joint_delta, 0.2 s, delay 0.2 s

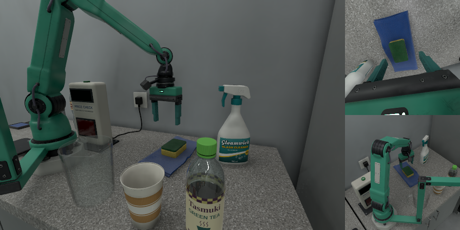R joints 18 14 112 53 -53, 384 -122 1013, 0 0 -100, -59 81 0, 85. Camera 189 -661 1184, 36 89 -26, 92 -38 -2

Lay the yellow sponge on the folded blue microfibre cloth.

done
